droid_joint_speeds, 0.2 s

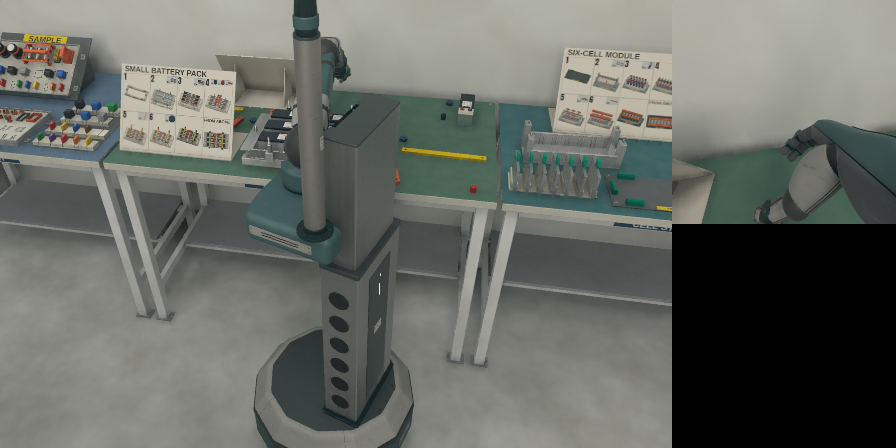R joints 68 66 56 8 51, 400 -747 956, 58 -17 -80, -28 -96 0, 71, tips 15 4 125, 21 90 126, 4 90 126. Torso joints 683. Base. Camera -630 1094 1947, 38 -68 -63, -88 -48 -1

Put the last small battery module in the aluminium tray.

[0.01, -0.01, 0.02, -0.01, 0.00, 0.25, 0.000, 0.000, 0.000, 0.000, 0.000, 0.000, 0.000, 0.000, 0.000, 0.000, 0.097, -0.002, -0.28]
